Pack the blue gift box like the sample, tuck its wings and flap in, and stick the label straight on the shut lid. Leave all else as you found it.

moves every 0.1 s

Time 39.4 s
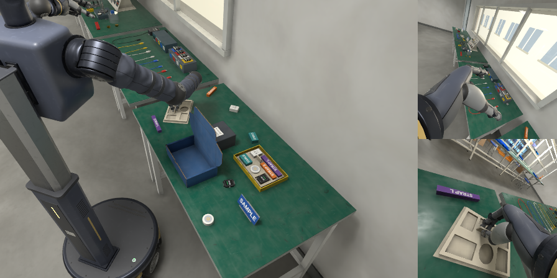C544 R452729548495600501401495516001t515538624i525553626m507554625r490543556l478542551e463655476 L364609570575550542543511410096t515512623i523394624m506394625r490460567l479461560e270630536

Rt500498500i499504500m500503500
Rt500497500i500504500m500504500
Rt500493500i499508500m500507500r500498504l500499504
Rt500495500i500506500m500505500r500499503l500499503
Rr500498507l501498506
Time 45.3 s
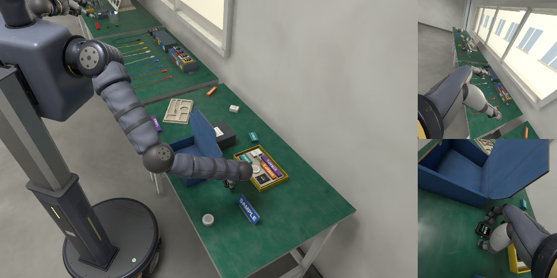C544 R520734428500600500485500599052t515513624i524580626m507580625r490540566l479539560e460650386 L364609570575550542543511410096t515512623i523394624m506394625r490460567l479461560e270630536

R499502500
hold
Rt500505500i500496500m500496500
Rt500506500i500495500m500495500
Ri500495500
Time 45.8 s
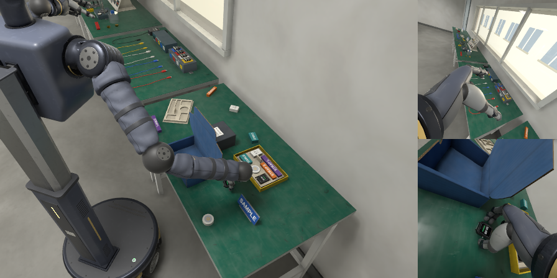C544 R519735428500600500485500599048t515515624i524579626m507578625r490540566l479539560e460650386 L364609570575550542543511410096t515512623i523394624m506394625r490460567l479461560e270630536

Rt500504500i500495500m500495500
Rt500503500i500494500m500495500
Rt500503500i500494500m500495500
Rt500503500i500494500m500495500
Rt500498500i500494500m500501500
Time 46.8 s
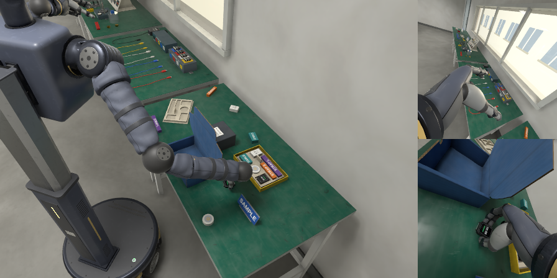C544 R519735428500600500485500599035t515520624i524570625m506570625r490540564l479539557e460650386 L364609570575550542543511410096t515512623i523394624m506394625r490460567l479461560e270630536

Rr500500497l501501498
Rl501500498
Rm499493498r500500497l500500498
Rr500500497l500500498
hold
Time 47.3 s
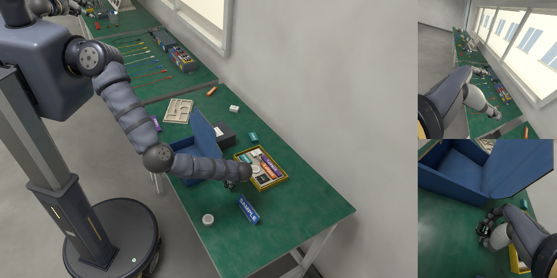C544 R519735428500600500485500599035t515521624i524570625m506570625r490540560l479540554e460650386 L364609570575550542543511410096t515512623i523394624m506394625r490460567l479461560e270630536

Rr500501497l500501498
hold
R500496500
R501490500r499501499l500501498
R502477502501501500500e500486488
R503464505i500493499m500495499r500501499l500501499
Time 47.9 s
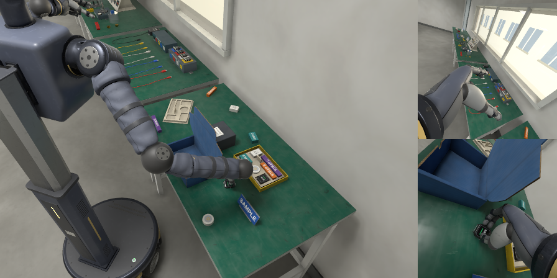C544 R520730428500600500485500599017t516532622i523564624m506564623r490541557l478541551e460648383 L364609570575550542543511410096t515512623i523394624m506394625r490460567l479461560e270630536

R509453518500505500500t500504500i500495500m500496500r500502499
R514450533499509500500t500503500i500496500m500496500
R509463537499508500500t499495503i501499501m501499502r500498510l501497509
R502484521500504500500t499496503i501499501m501499502
R499498506t499498502i500498501m500498501
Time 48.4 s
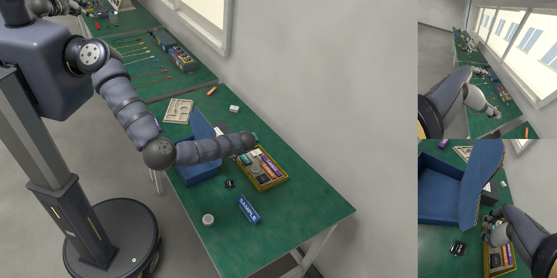C544 R524711441500600499495501600013t515532624i524560625m507561625r490540564l479539558e463639379 L364609570575550542543511410096t515512623i523394624m506394625r490460567l479461560e270630536

R500501499t500503500i500496500m500496500
R500500499t500505500i500495500m500495500
Rt500505500i500495500m500496500
Ri500495500m500495500
Rt500504500i500495500m500495500
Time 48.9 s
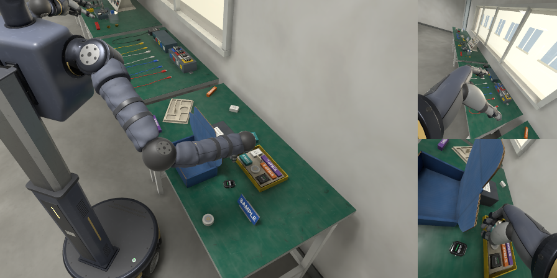C544 R524711441500600499496501600002t515537624i524553625m506554625r490540566l479539560e463640379 L364609570575550542543511410096t515512623i523394624m506394625r490460567l479461560e270630536

Rt500495500i500507500m500507500
R499498498t500486500i501519501m500517500
R498496494500499499500t500478500i500522500m500521500
R495496484501497497500t500480500i500521499m500520500
R492501474501496496500i499512499
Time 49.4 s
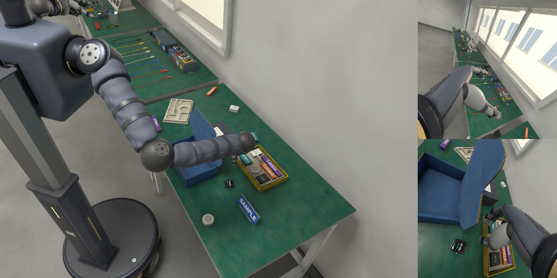C544 R523710438502600500494500600040t515519624i524574626m507574625r490540566l479539560e461639377 L364609570575550542543511410096t515512623i523394624m506394625r490460567l479461560e270630536

R491519469502495500500
R493535470502496504500
R497539482501497504500i500501500
R500532495
R500521501
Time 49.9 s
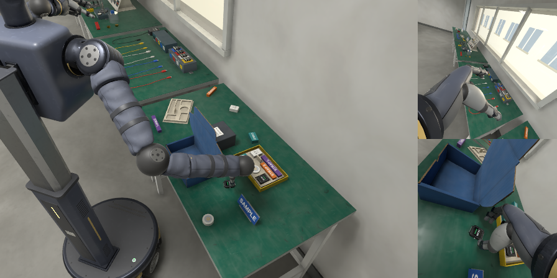C544 R520723427500600503488497599052t515513624i524580625m507580625r490540566l479539560e458646381 L364609570575550542543511410096t515512623i523394624m506394625r490460567l479461560e270630536

R499510501
R499503500
hold
hold
hold
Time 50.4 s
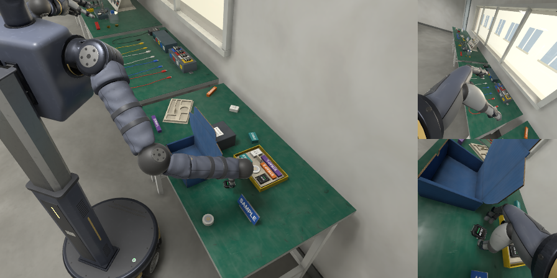C544 R520727427500600502488498599052t515513624i524580625m507580625r490540566l479539560e459647382 L364609570575550542543511410096t515512623i523394624m506394625r490460567l479461560e270630536

hold
hold
hold
R500503500
R500508500
